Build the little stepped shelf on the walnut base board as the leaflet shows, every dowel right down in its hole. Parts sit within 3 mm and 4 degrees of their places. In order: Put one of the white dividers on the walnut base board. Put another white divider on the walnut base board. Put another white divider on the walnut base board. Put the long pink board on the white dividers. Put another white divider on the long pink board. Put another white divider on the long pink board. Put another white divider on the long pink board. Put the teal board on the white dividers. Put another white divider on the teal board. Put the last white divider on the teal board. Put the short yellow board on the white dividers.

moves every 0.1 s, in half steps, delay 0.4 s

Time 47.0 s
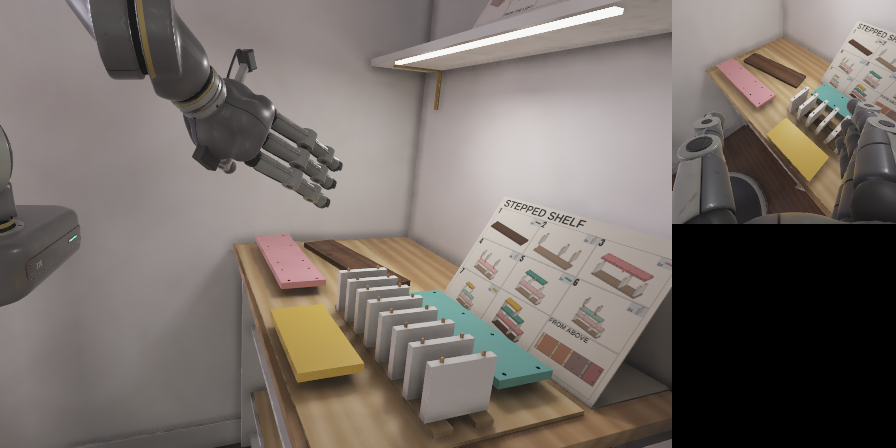C514 R476520406535555576590502457153t500408676i530590678m500590678r470590678e379421382

hold
R500494500
R500482500e500482500
R500466500e502464500
R500454500e500456500
R500448498e494458503
R500452500e496458503
R500458500e500458500
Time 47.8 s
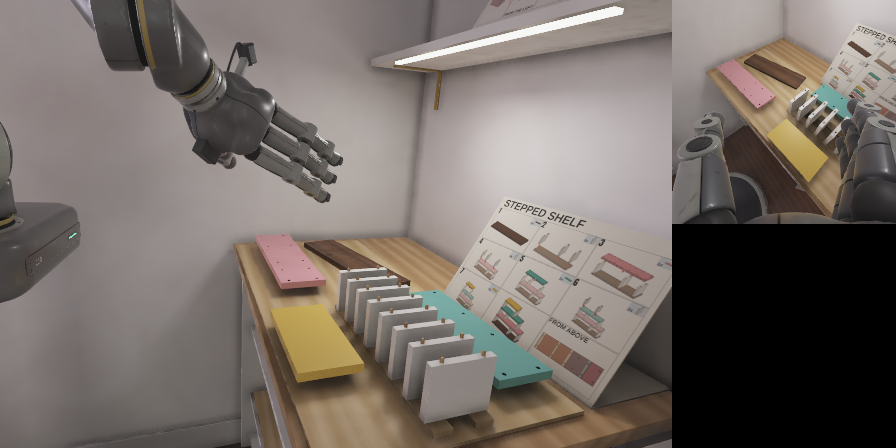C514 R476516407535555576590502457153t500408676i530590678m500590678r470590678e379420382

R500460500e502458498
R500466500e504458497
R498478502e509464496
R500492500
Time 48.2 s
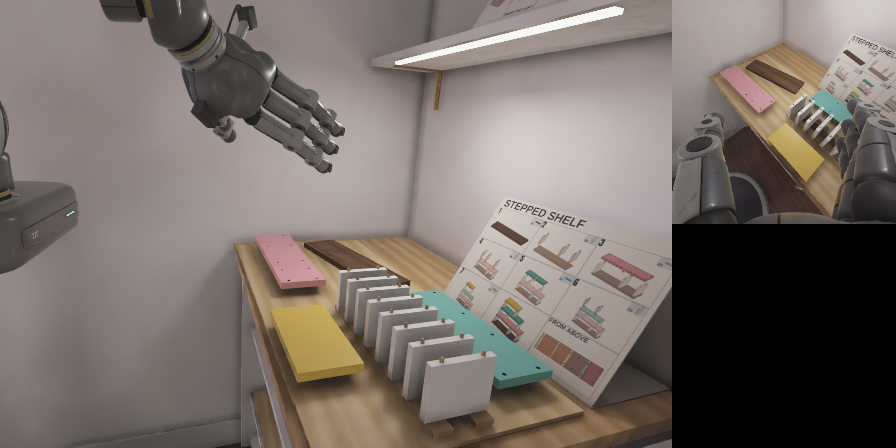C514 R476506406535555576590502457153t500408676i530590678m500590678r470590678e378410383

hold
hold
hold
hold
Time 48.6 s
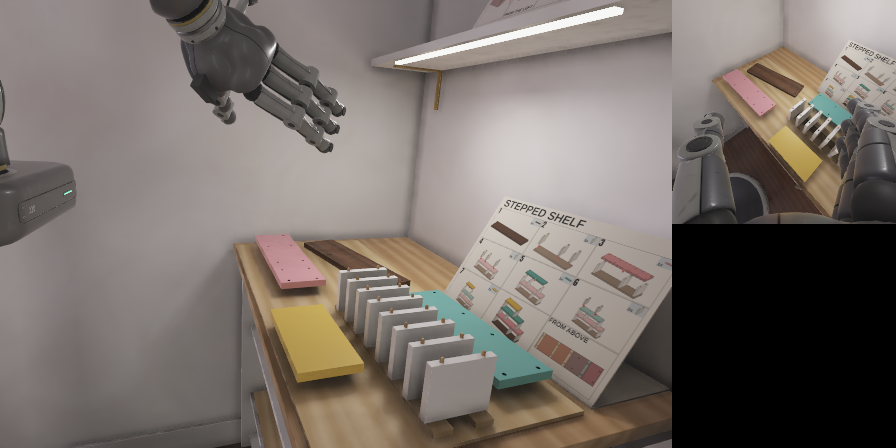C514 R476500407535555576590502457153t500408676i530590678m500590678r470590678e379402382

B503500503
B513500515
B527501532
R507502505 B541502548
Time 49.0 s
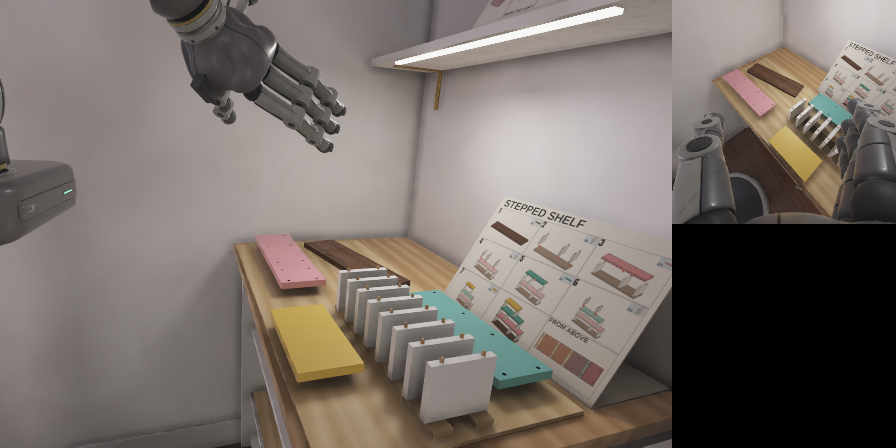C514 R476500406535555576590502457153t500408676i530590678m500590678r470590678e380401382

R505502507 B549502556
B551503558
B546502554
B536501541
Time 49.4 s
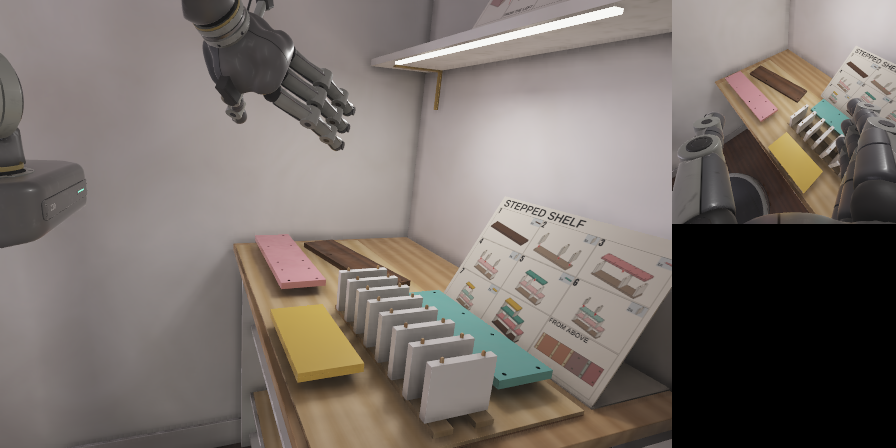C514 R481499416530554578593502463153t500408676i530590678m500590678r470590678e385401385

B521501524
hold
R495498493
hold
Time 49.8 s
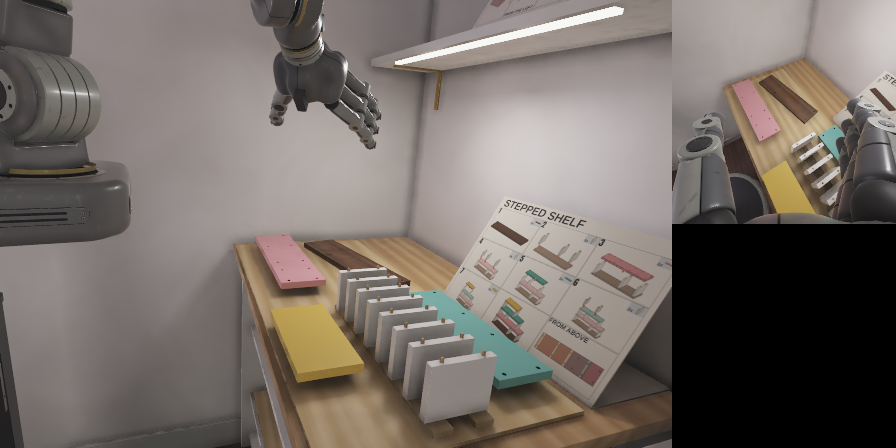C514 R494500444516555582598503479153t500408676i530590678m500590678r470590678e404401397

hold
R502500502
hold
hold
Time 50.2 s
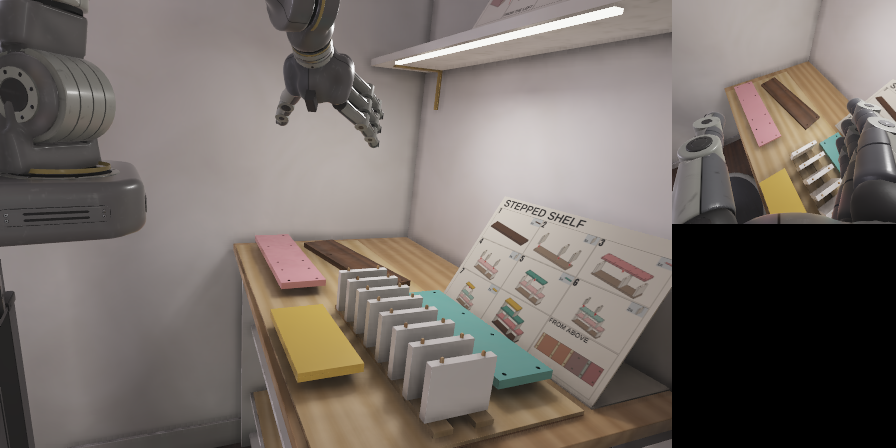C514 R495500448514555583598502482153t500408676i530590678m500590678r470590678e409401400

hold
hold
hold
R500506502495494493500t500505500i500495500m500495500r500495500
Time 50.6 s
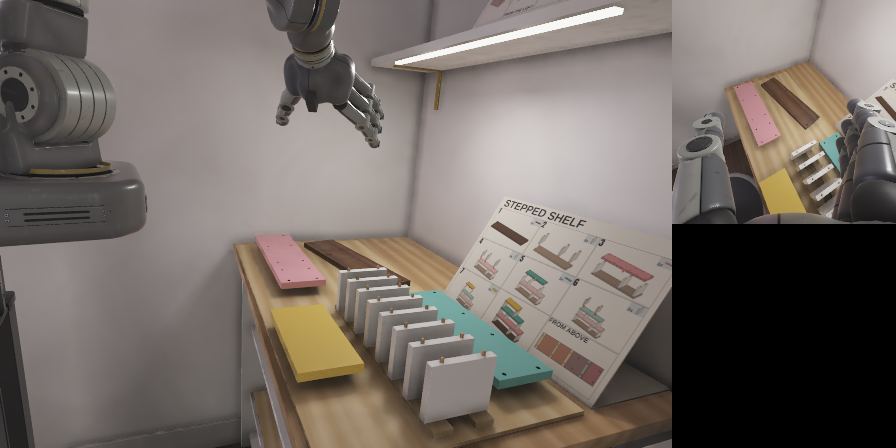C514 R495500448514555583598502482153t500408676i530590678m500590678r470590678e409401400

R499512506487486484500t500509500i500491500m500491500r500491500
R498518513481480475500t500511500i500489500m500489500r500489500
R499524514476474468500t500505502i500498501m500498501r500498501
R499528516473472464500t500499499i500499499m500499499r500499499
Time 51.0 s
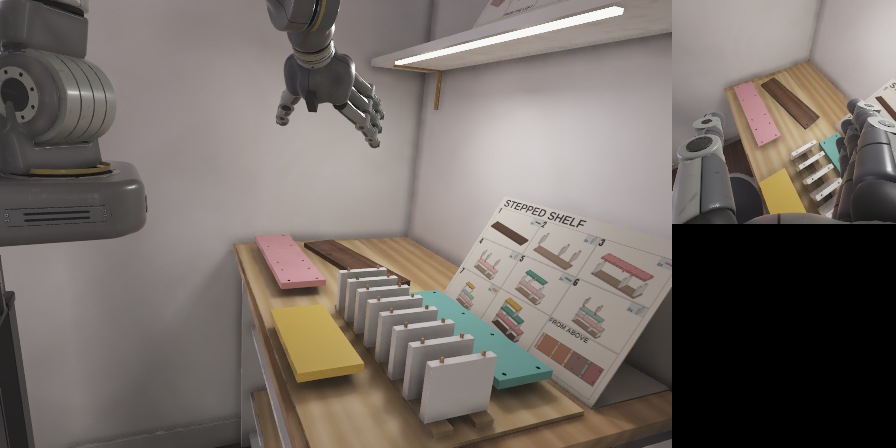C514 R496500448514555582598502482153t500408676i530590678m500590678r470590678e409401400

R501528516473472464500t500506499i500491499m500492499r500492499
R499526514474470466500t500509498i500490499m500490499r500490499
R497526515472468466500t500510499i500489500m500489500r500489500
R497526517472468468500t500508500i500488500m500488500r500488500
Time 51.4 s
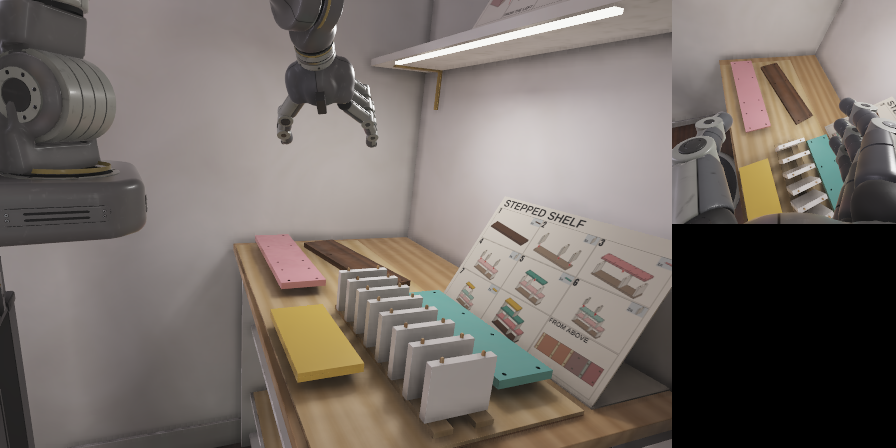C514 R495505450513564575598480501141t500417677i530581679m500581679r470581679e408401401

R499528516472468468500t500506500i500488500m500488500r500488500
R499528514472466470500t500507500i500488500m500488500r500488500
R499526514473464472500t500508500i500488500m500488500r500488500
R499526516473464474500t500509500i500488500m500488500r500488500
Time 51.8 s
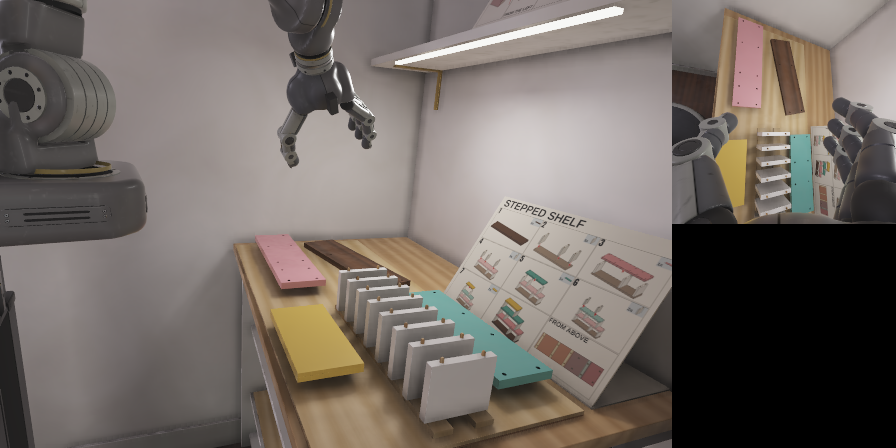C514 R495511454514575564586458530120t500426676i530569678m500569678r470569678e406401402

R497528517471464475500t500510500i500488500m500488500r500488500
R497528517471462477500t500510500i500488500m500488500r500488500
R499528514472460479500t500511500i500488500m500488500r500488500
R499528514472460481500t500510500i500488500m500488500r500488500
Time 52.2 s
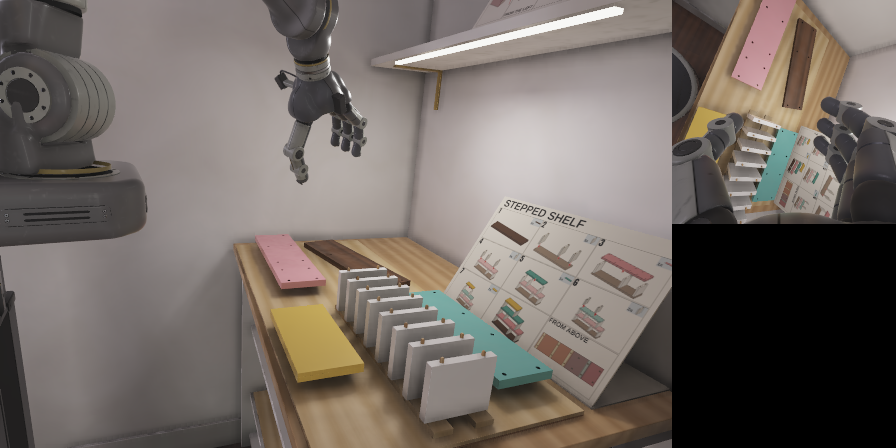C514 R495517457516584552564451560097t500434676i530554678m500554678r470554678e406401403

R499526516472460481500t500510500i500488500m500488500r500488500
R497526517471460483500t500511500i500488500m500488500r500488500
R497528517471460485500t500512500i500492500m500488500r500488500
R497528517471458487500t500512500i500495500m500495500r500495500
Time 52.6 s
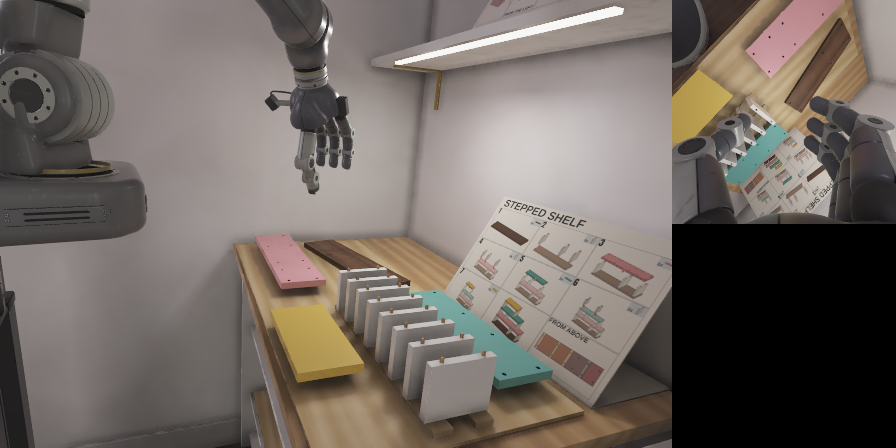C514 R495524460517591538533458584072t500445676i530539678m500540678r470540678e409401404

R497528517471458487500t500513500i500495500m500495500r500495500
R497526515474462488500t500513500
R498522513476466490500t500513500i500497500
R499516508481474493500t500507498i500495499m500495499r500495499
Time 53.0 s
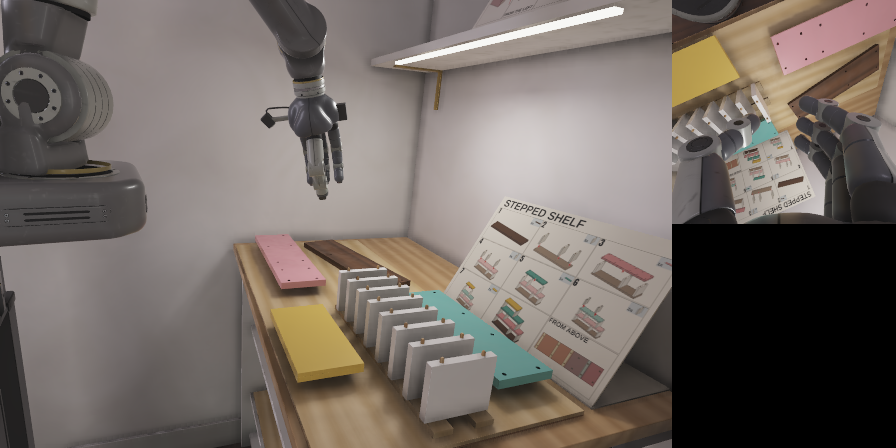C514 R494530463519595524500476597045t500457676i530527678m500525678r470525678e415402407

R499510506489484496500t500504500i500499500m500499500r500499500
R498504502495492497500t500506498i500498499m500498499r500498499
R498502500t500512496i500495498m500495498r500495498
Rt500501500i500501500m500502500r500502500
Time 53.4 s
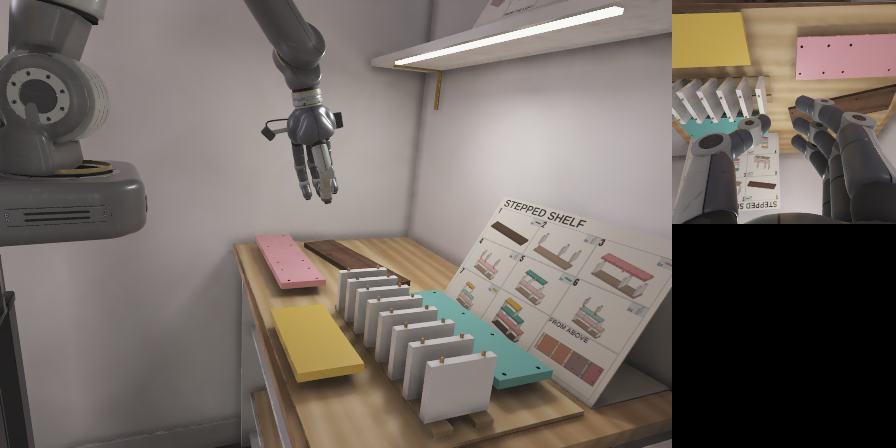C514 R494536466522597511471496596028t500472676i530522678m500522678r470522678e421404411

Rm500503501r500503501
R504502497
R517516493498500498500i500502501
R536532487497500494500
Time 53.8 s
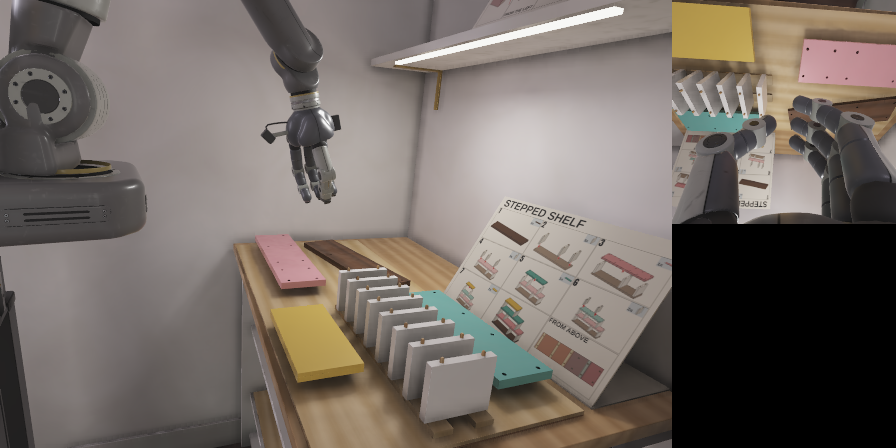C514 R494537467523597508466500594015t500480674i530518677m500518677r470518677e422404412

R552548483499500492500
R562556481498500490500
R565558478496500489500
R565560478496500487500
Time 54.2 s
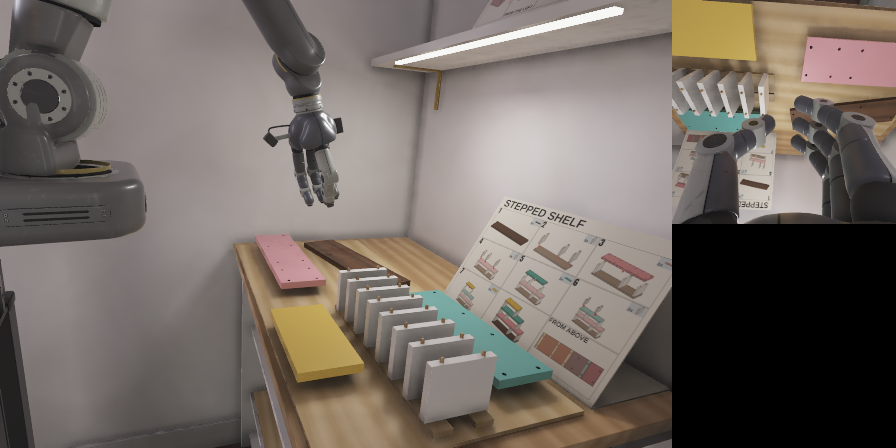C514 R496539466524597507466501594023t500476675i530522678m500522678r470522678e424405413

R556564482498500488500
R544564486498500490500
R527554491
R508540497
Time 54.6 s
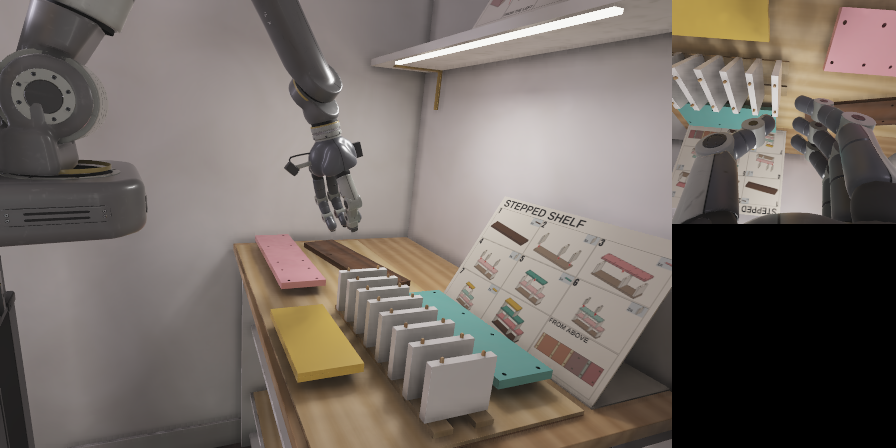C514 R510551461531595505466506594023t500476675i530522678m500522678r470522678e436410418

R500518500
R500504500
hold
hold
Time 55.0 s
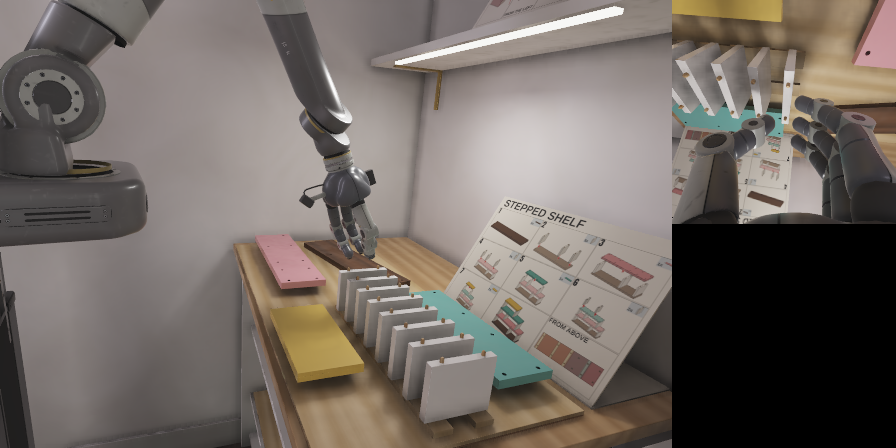C514 R518564459535594504467509594023t500476675i530522678m500522678r470522678e446417427

R500518500
R498538502
R500550502
R500548502
R500538500
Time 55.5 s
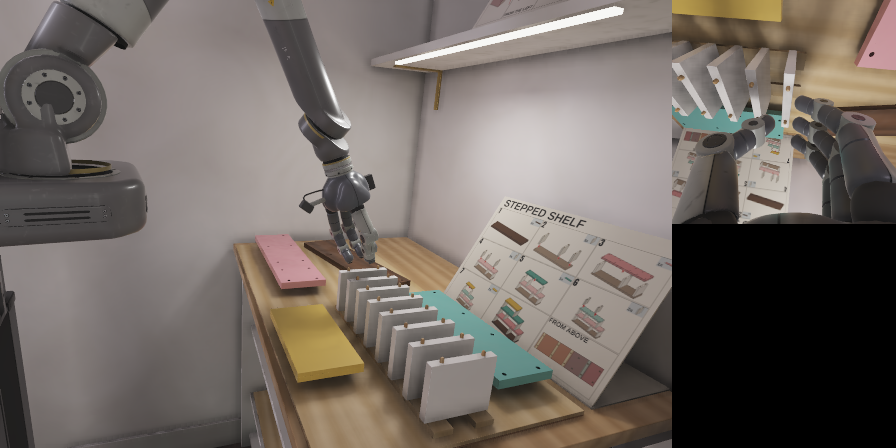C514 R518566459536593504467509594023t500476675i530522678m500522678r470522678e447418430

R500528498t500503500i500496500m500496500r500496500
R500516498506500501500t500504500i500495500m500495500r500495500
R500504498513500504500i500495500m500495500r500495500
R501500496515500505500t500504501i500495500m500495500r500495500
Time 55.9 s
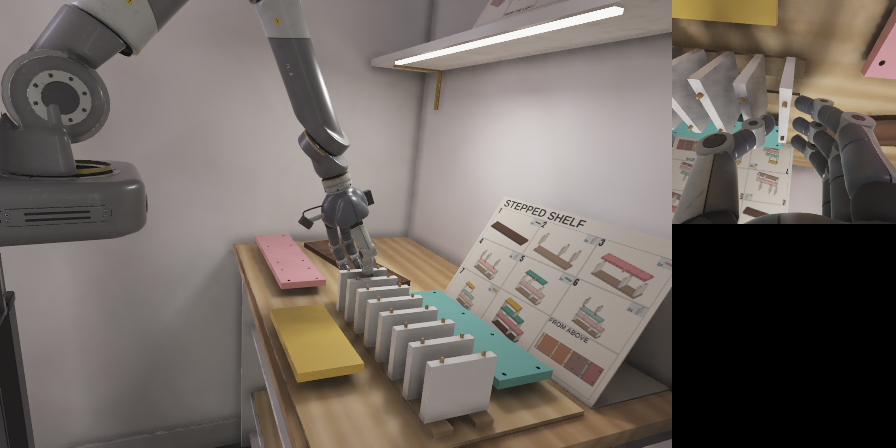C514 R518575459535593504467509594023t500476675i530522678m500522678r470522678e450424439

R501498496511500504500t500504501i500495500m500495500r500495500
R500498500507500503500t500504500i500494500m500495500r500495500
Rt500501500i500499500m500499500r500499500
Rt500512495i500495497m500495497r500495497
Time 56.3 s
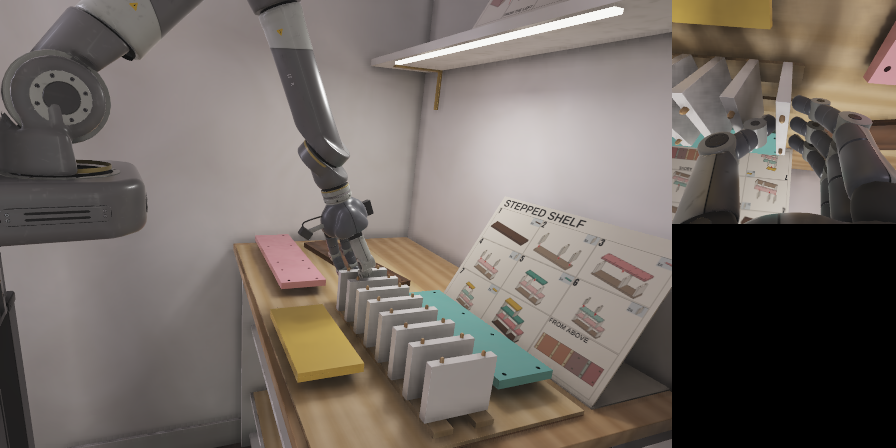C514 R518579459534594508467504594016t500479675i530518678m500518678r470518678e453426439

Rt500523489i500489495m500489495r500489495
R500496500t500530484i500484493m500485493r500484493
R500470502
R499444506m500484493
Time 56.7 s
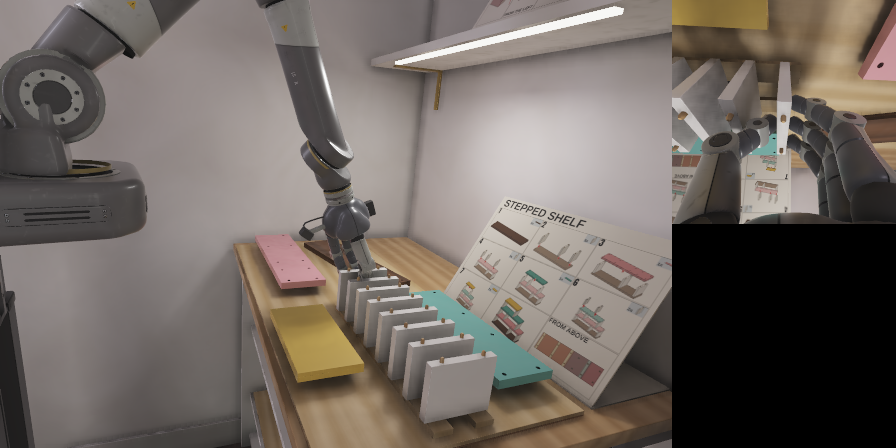C514 R518579459532594513467498594011t500480677i530514679m500514679r470515679e456426433

R493438530500498500500t500527486i500484493
R485448562500496500500
R481470589500496500500
R479488599500494500500
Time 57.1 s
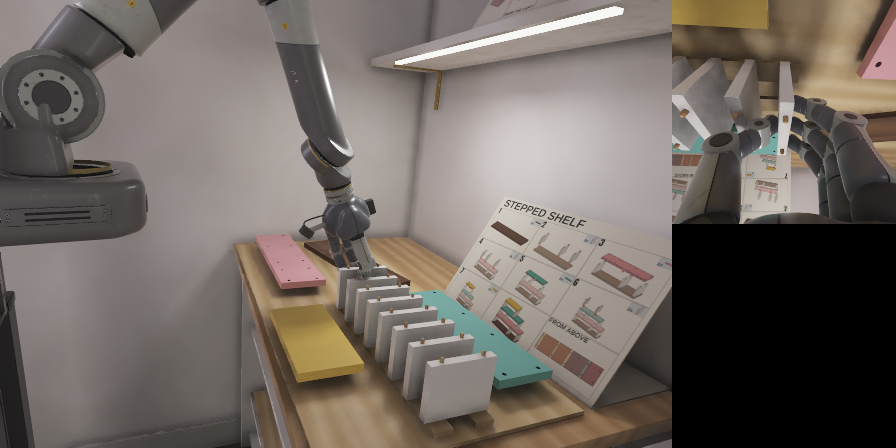C514 R518577459532594513467498594008t500483675i530514678m500514678r470514678e455424430

R479498599500494502500
R479498599502494502500
R477498600502494500500e503518538
R477498602502494500500e503520540
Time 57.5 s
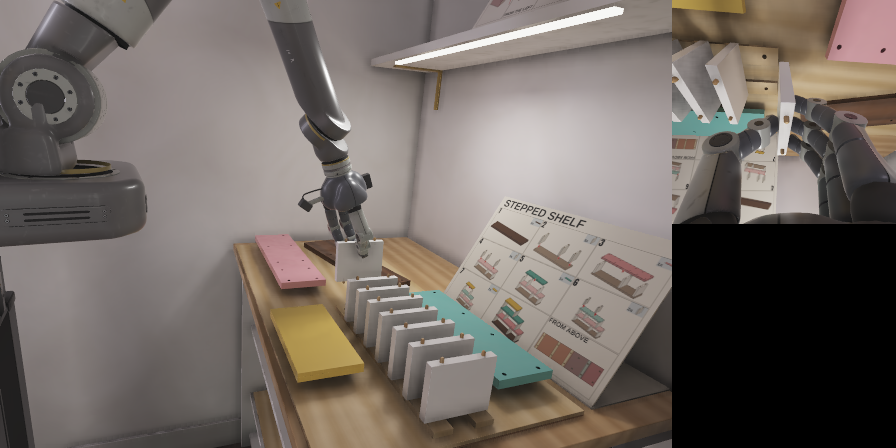C514 R516566471532594514465498593008t500483675i530514678m500514678r470514678e451419426

R479498599502494500500
R479498599502494500500
R479496599502494500500
R477496600502494500500
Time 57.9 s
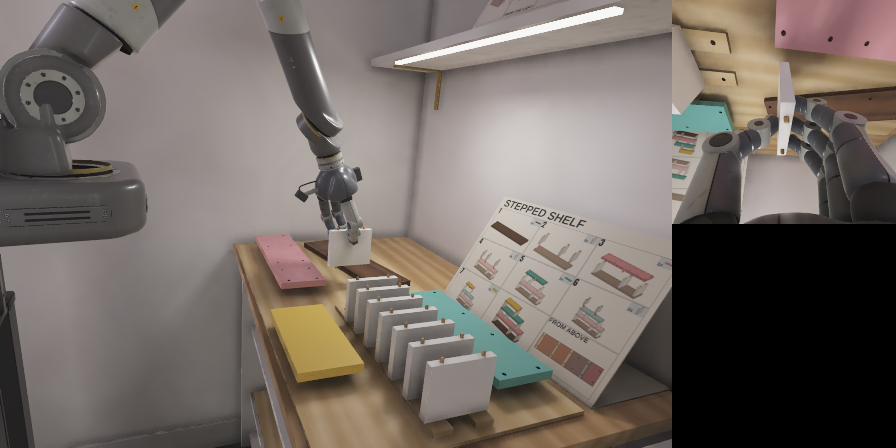C514 R511566493531594516460498592008t500483675i530514678m500514678r470514678e451423435

R477498600502494500500
R479498599502494500500
R479498599502494500500
R479496599502494500500
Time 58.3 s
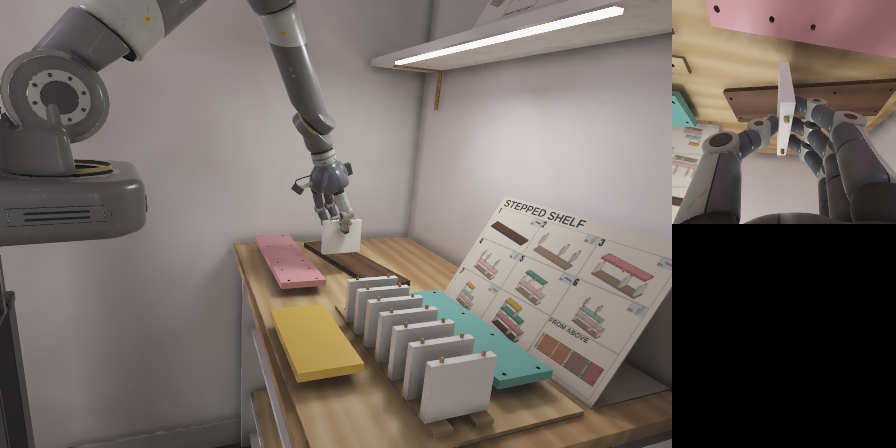C514 R506565515530594518457497590008t500483675i530514678m500514678r470514678e451428445

R479496599502494500500
R479498597502494500500
R480498595502494500500
R482498591502494500500
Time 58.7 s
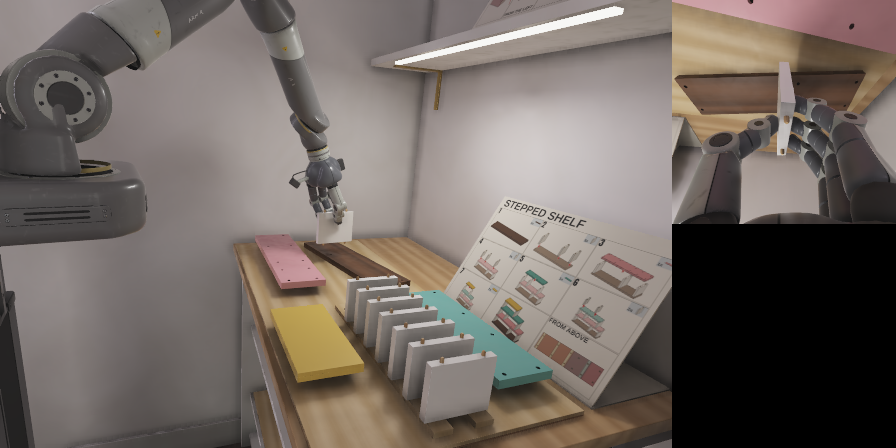C514 R502565537529594519453496588008t500483675i530514678m500514678r470514678e451436455

R485498574
R489498551502498500500
R494496523502498500500
hold
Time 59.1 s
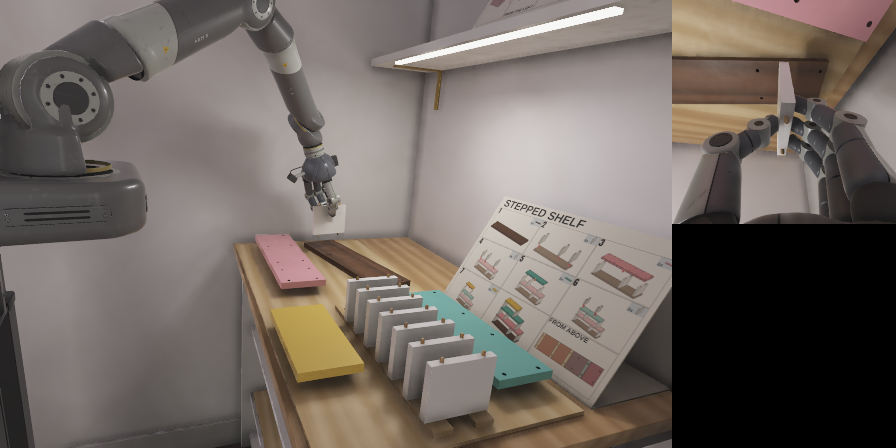C514 R497565559528594521449496586008t500483675i530514678m500514678r470514678e451447466

hold
hold
R495514509502498500500
R489528518
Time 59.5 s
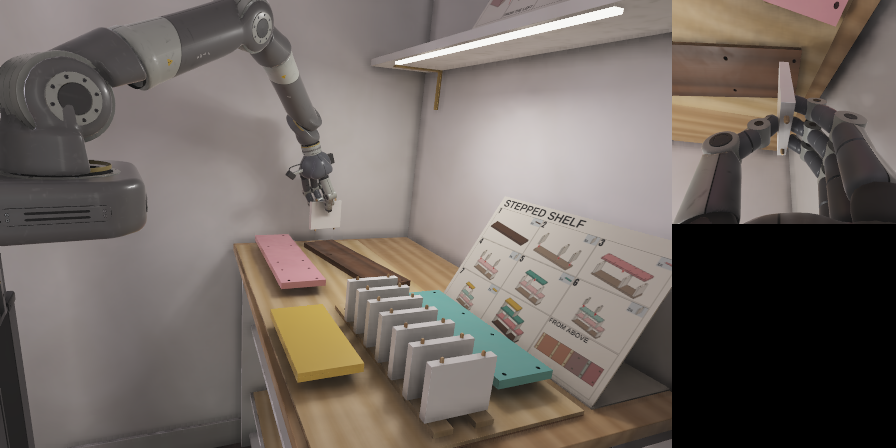C514 R494565571527594522447496585008t500483675i530514678m500514678r470514678e449454472

R487536521502498502500
R489536518502498502500
R494532509
R496526503502498500500
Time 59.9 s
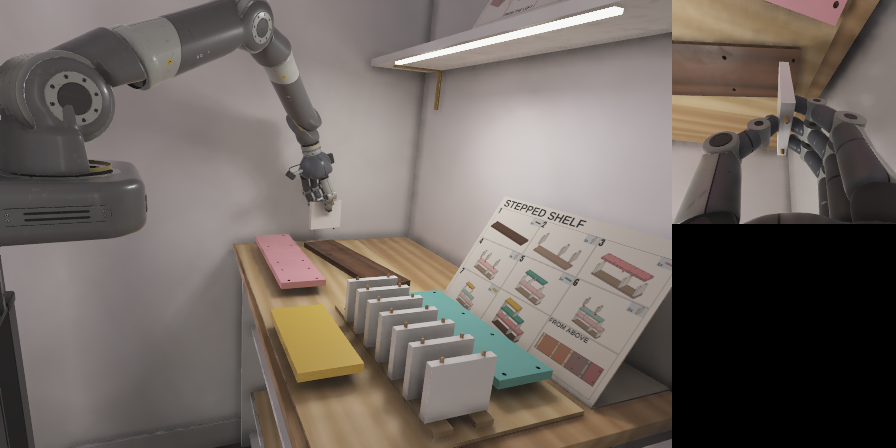C514 R494565571527593523447495584008t500483675i530514678m500514678r470514678e449455472

R498520500
R500518498
R502514500t500526487r500483493
R500512500
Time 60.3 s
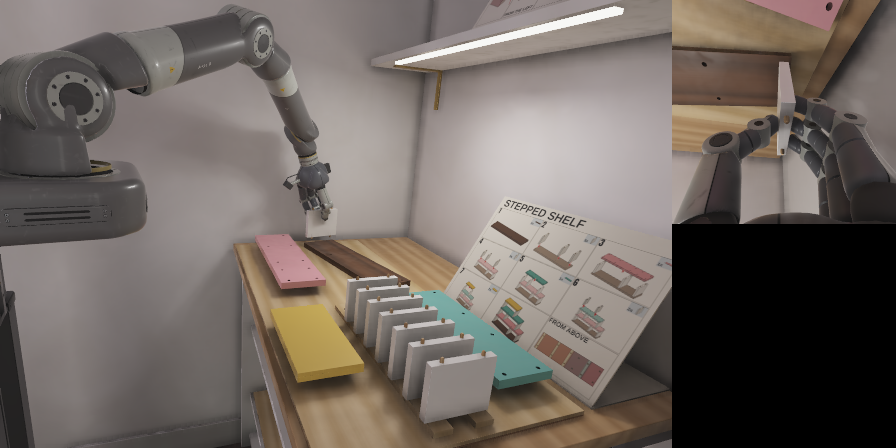C514 R492573575526594524446494584008t500483675i530514678m500514678r470514678e449461476

R500508500
hold
hold
Rt500514495i500492497m500492497r500491497
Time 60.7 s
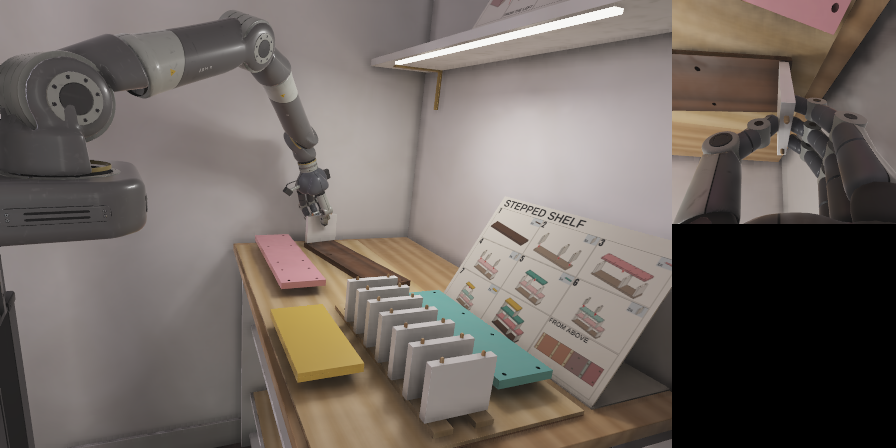C514 R492578575526593525445493583008t500483675i530514678m500514678r470514678e449463477

R500502498t500499500i500499500m500499500r500499500
Rt500498500i500501500m500501500r500501500
R500500500t500498500i500503500m500503500r500503500
Rt500497500i500504500m500504500r500504500
Rt500496500i500507500m500506500r500506500
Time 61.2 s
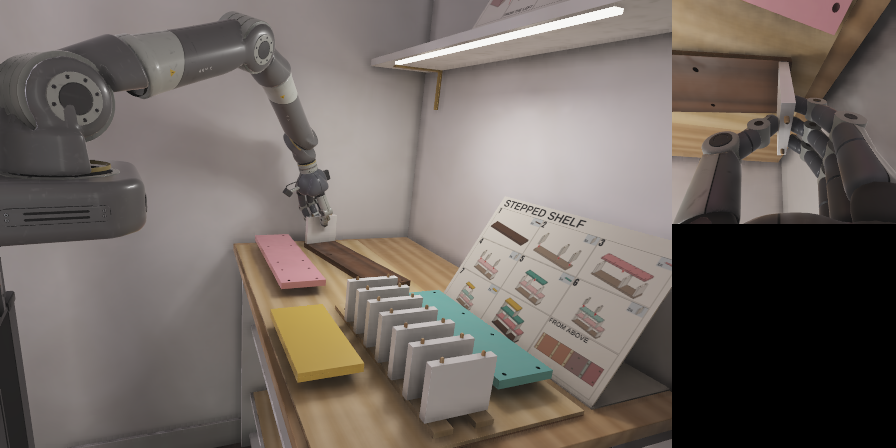C514 R492578575526593525445493583009t500483675i530514678m500514678r470514678e449463477

Rt500495500i500505500
Rt500498500
R500496498t500499500
R500470498
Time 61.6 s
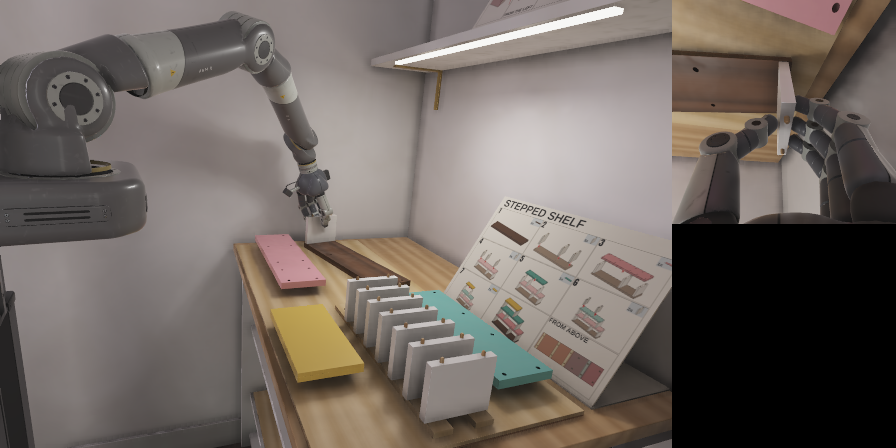C514 R492578575526593525445493583016t500479676i530518678m500518678r470518678e449463477

R502438500
R502410498
R502404487498502500500
R511424457e503440459
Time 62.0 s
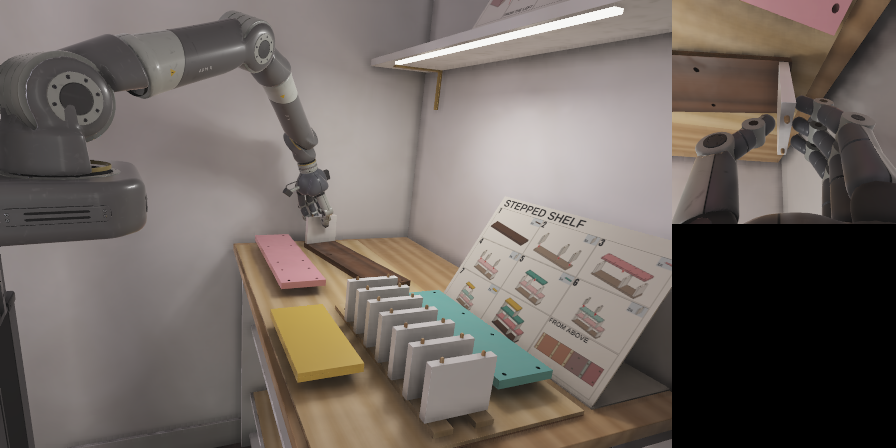C514 R492578575526593525445493583022t500476676i530522678m500522678r470521678e449463477

R517452426496504501500e511436447
R524482404496506499500e511440445
R525500398496506499500e507448448
R524512396494506501500
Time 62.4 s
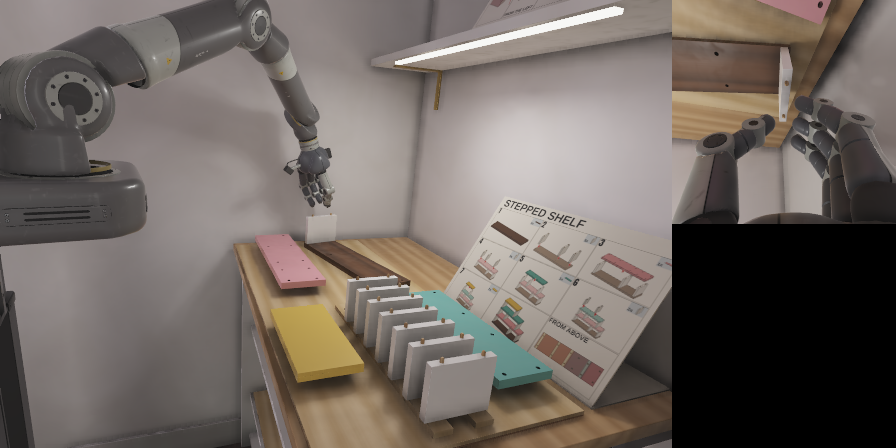C514 R492559573527593525445493584023t500476676i530522678m500522678r470522678e448453472

R527510398494506501500
R527510398496506499500
R525510398496506499500
R525510398496506499500
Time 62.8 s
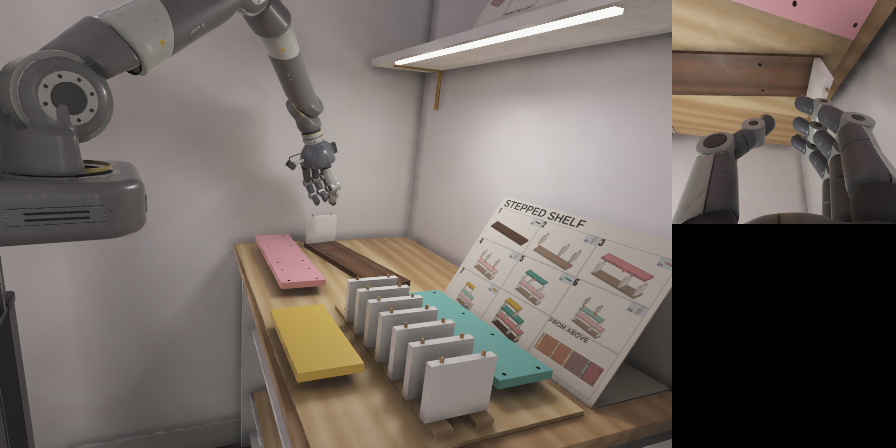C514 R497555553528594522449496586023t500476676i530522678m500522678r470522678e450440460

R525510398496506499500
R525510398496506501500
R525508398494506501500
R527508398494506499500
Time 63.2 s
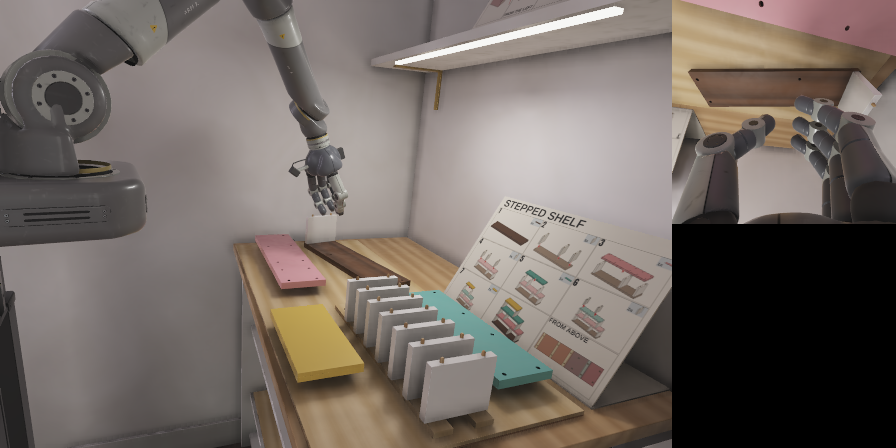C514 R503558530530594518452498588023t500476676i530522678m500522678r470522678e450431450

R525510398496506499500
R524510396496506499500
R525510398496504499500
R525510398496506501500
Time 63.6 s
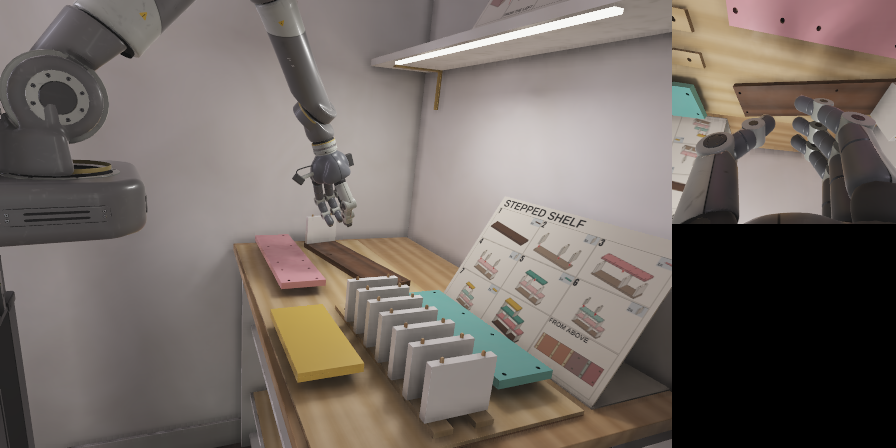C514 R508560507531594514456501590023t500476676i530522678m500522678r470522678e450425440

R525510398496506501500
R527510398496506499500
R527508398496506499500
R523508400496506499500
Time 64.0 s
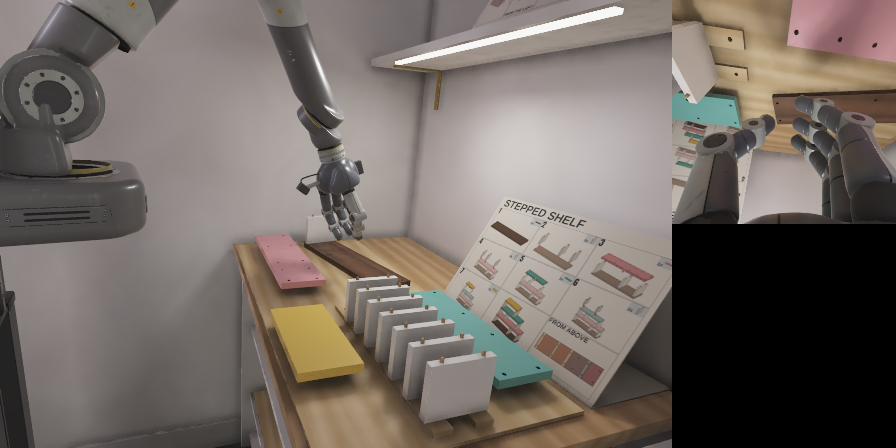C514 R513562485532594510460504591023t500476676i530522678m500522678r470522678e449421432

R522510405496506499500
R519508425
R513504449498502500500
R508502474498502500500
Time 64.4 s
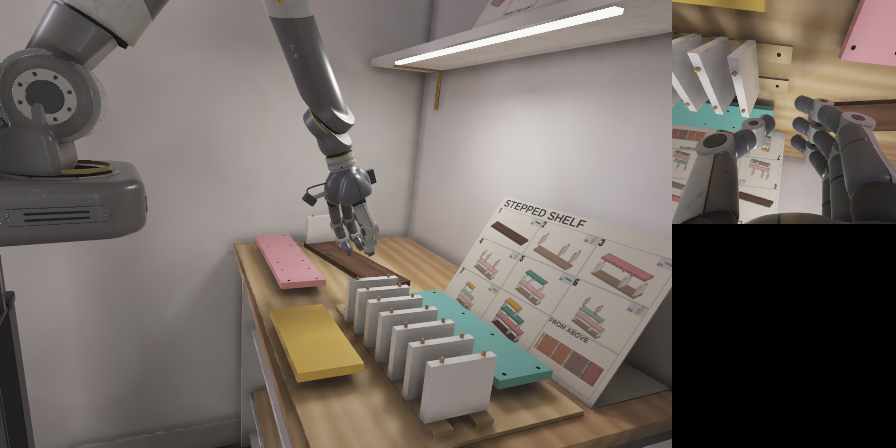C514 R519564462533594506464506593023t500476676i530522678m500522678r470522678e450419424

hold
hold
hold
R500518500500500498500
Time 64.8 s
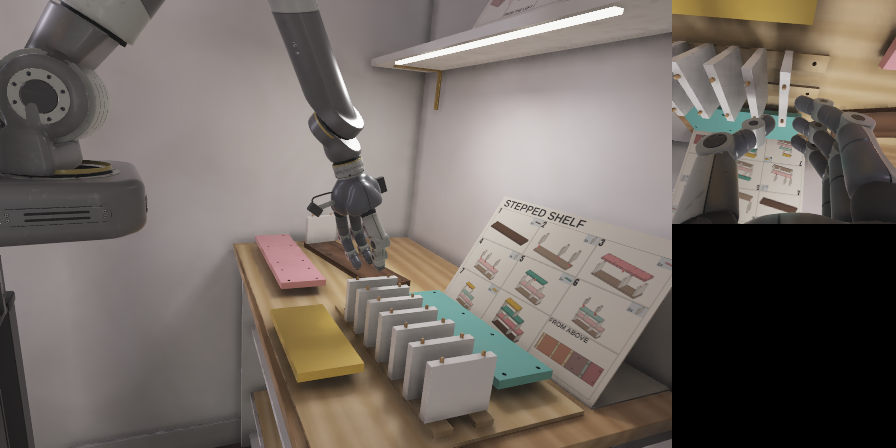C514 R522565447533594504466508594023t500476676i530522678m500522678r470522678e452418418

R498536500
R498548502
R500548500
R500540500
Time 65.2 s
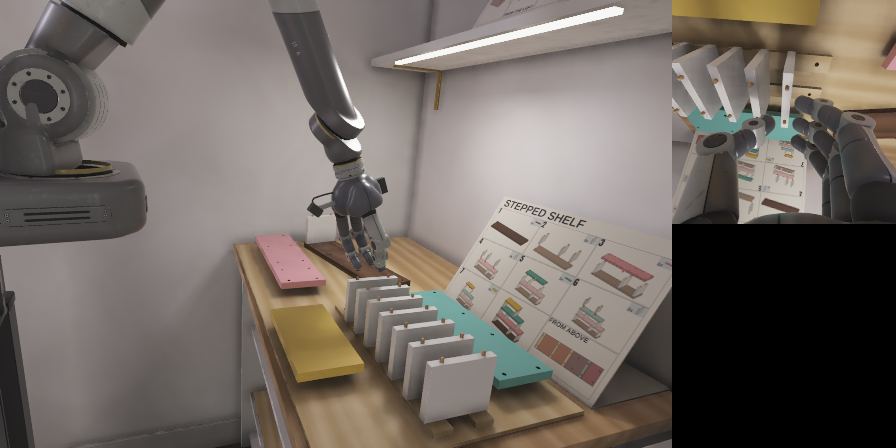C514 R523566447534594503467508594023t500476676i530522678m500522678r470522678e452418418

R500530500t500504500i500495500m500496500r500495500
R500516498506500501500m500495500
R500504498513500504500t500504500i500495500m500495500r500495500
R501498496513500504500t500504500i500494500m500495500r500494500
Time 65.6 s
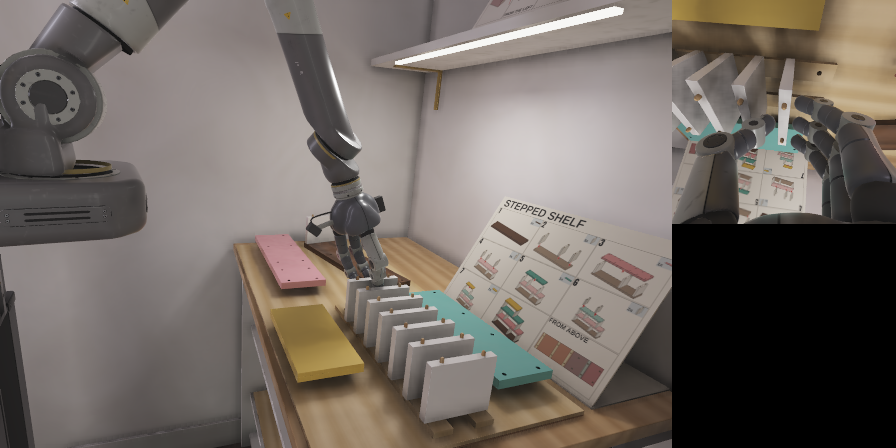C514 R522576447534594503467509594023t500476676i530522678m500522678r470522678e455423427

R502498498511500504500t500504500i500495500m500495500r500494500
R500498502t500499500i500494500m500495500r500494500
Rt500501499i500499499m500499499r500498499
Rt500512495i500494497m500495497r500494497
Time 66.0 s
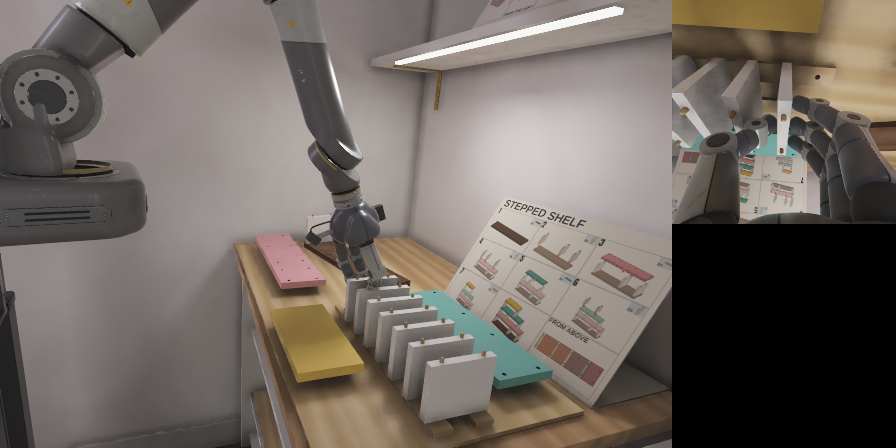C514 R522579447532594508467503594014t500480676i530517678m500517678r470517678e458426428

Rt500524489i500489495m500491495r500490495
Rt500531485i500485493m500486494r500485493
Rt500529485
R500496500t500528486i500484493
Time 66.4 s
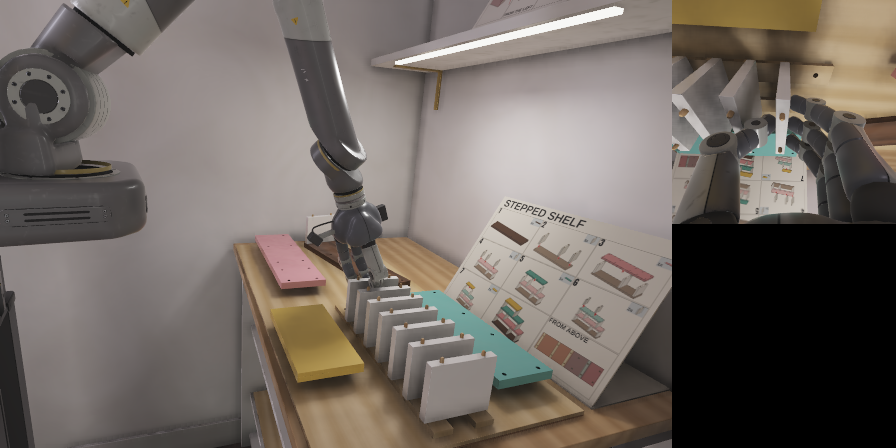C514 R523579447531594512467499594012t500479676i530514678m500514678r470513679e461425420

R498474502
R498448511500498500500
R494454544502496500500
R490476581502494500500
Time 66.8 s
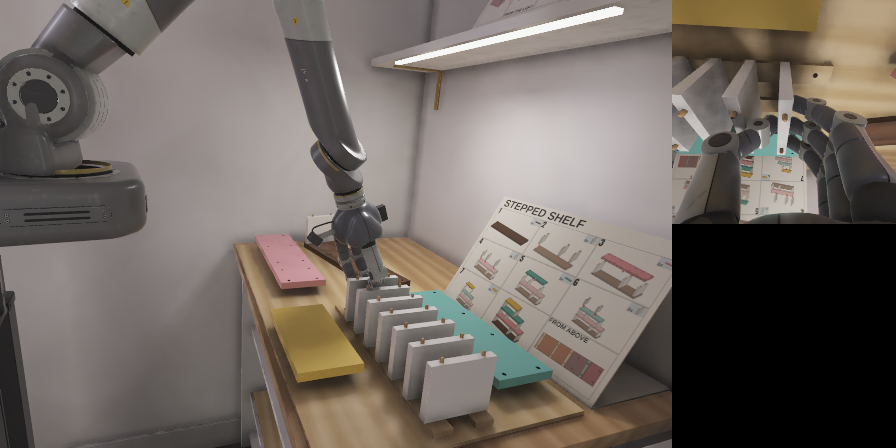C514 R522579447531594512467499594008t500482675i530514678m500513677r470513678e461425420

R488492606500494500500
R489494608500494500500
R488490602500494500500e508514533
R487490600500492500500e510516531
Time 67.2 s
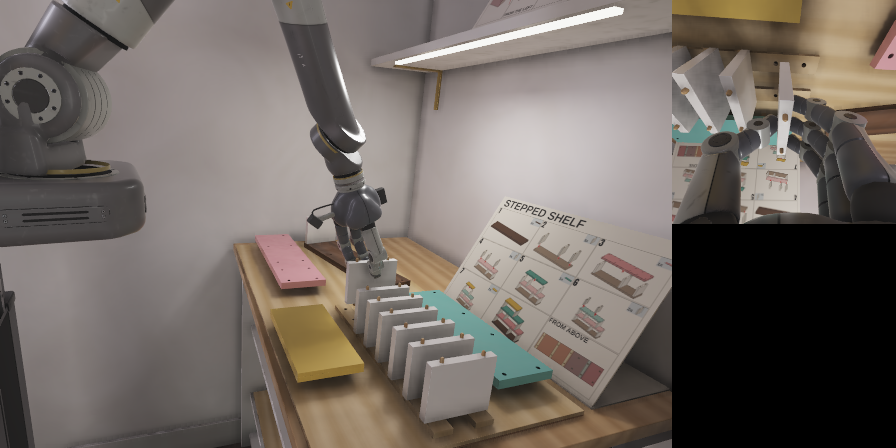C514 R521571453531594513465498594008t500482675i530513678m500513677r470513678e458422414

R488492604502492500500e507518537
R486492606502492502500e505520540
R488490602502494500500e505522540
R489490599502494500500e505524542
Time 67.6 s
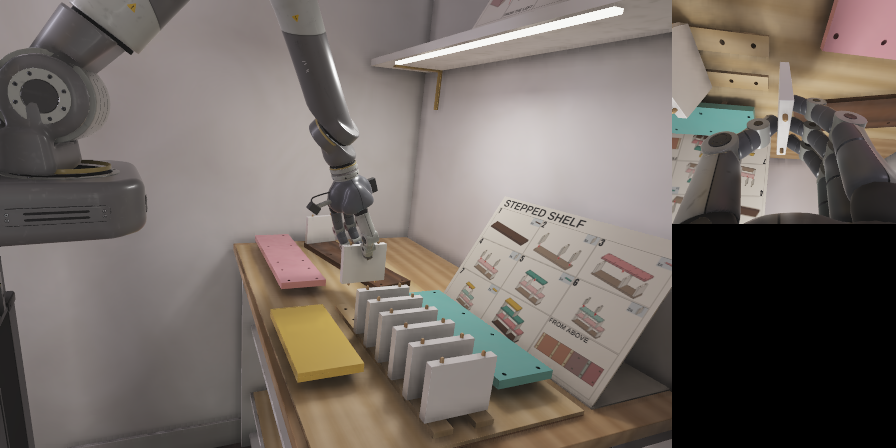C514 R519569474530594514461499592008t500482675i530513678m500513677r470513678e458424423

R488492602502492500500
R488492604502492500500
R488492604502492500500
R488490602502494500500
